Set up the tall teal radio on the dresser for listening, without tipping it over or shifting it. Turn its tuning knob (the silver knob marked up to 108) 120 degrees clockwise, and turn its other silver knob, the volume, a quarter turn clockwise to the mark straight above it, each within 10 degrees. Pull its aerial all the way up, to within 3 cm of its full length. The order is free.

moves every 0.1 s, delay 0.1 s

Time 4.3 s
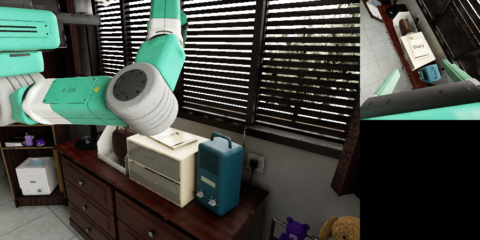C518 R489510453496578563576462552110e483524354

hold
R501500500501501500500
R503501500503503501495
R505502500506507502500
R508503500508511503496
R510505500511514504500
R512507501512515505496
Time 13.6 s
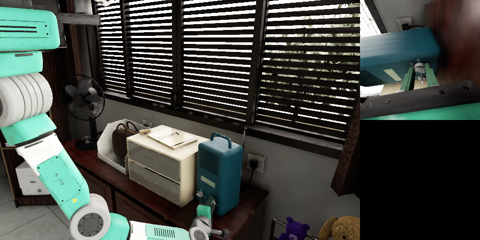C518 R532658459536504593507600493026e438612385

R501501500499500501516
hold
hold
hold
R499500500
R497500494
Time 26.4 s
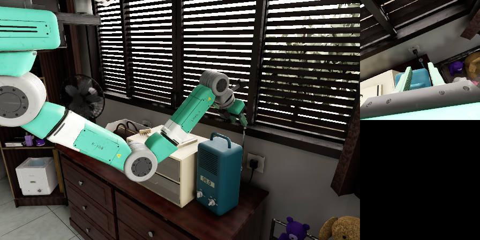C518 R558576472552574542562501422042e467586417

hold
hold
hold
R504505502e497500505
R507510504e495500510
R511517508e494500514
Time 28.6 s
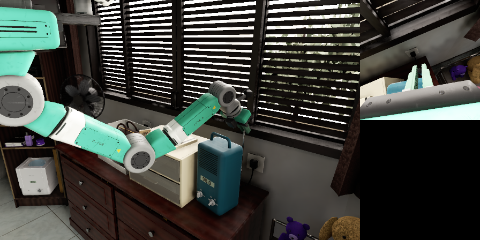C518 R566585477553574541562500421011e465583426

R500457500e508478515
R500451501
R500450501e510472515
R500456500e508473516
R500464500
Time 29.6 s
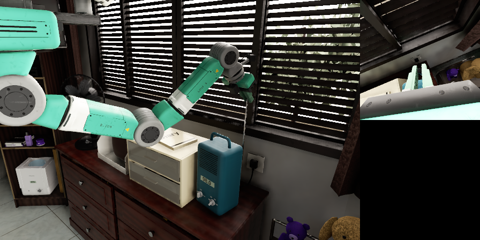C518 R566555478553575541562500421011e471566435

hold
R500500501501500500531
hold
hold
hold
R497499498
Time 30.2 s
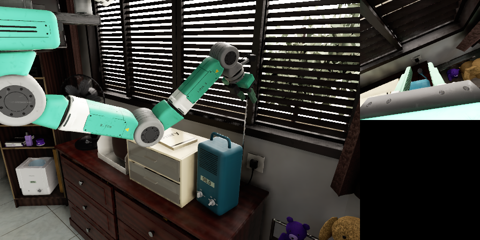C518 R566555478553574542562500421042e471566435

R494496495
R486492489499501500500e493504508
R477487482499502500500e488504515
R469485476499504501514e481505522
R464485469499508501500e477505525
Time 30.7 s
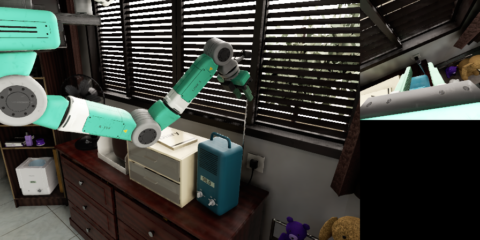C518 R558550471554574540560500420046e466569439

R463488468499512502521e475503527
R463490469498513502500e476501525
R470493474498511503503e480498521
R478495481498508502500e486497515
R487497489499505502500e492497509
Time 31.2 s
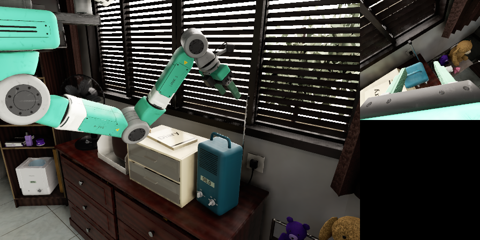C518 R542545458558576530545500411070e456569450

R494499495499503501500
hold
hold
hold
hold
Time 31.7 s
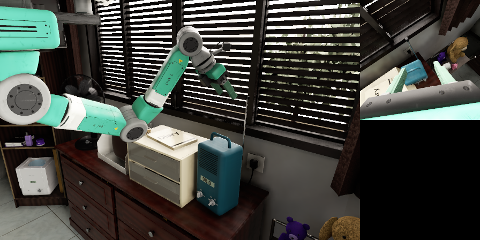C518 R541545456558576527543500410070e455569451

hold
hold
hold
hold
hold
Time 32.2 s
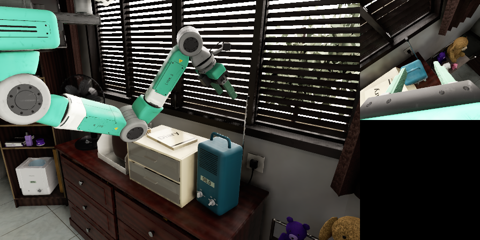C518 R541545456558576527543500410070e455569451

done
